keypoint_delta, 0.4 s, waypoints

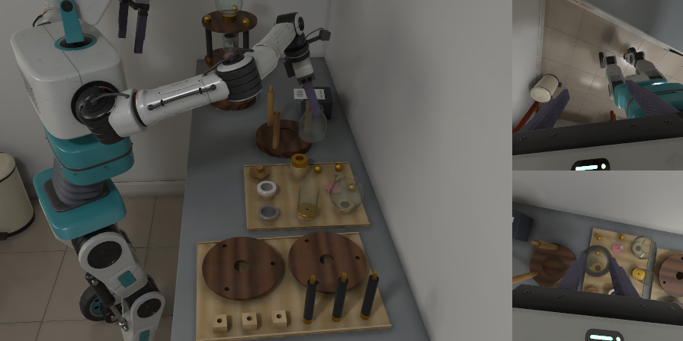R 173 731 1211, 33 94 3, 9 0 -100, 51. L -399 639 1446, -22 97 -14, 54 0 -84, 128. Base. Camera 984, 0 63 78, 100 0 0

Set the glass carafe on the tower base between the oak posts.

R481471583482499510514500532 L498500500502500501502500501 B500500500
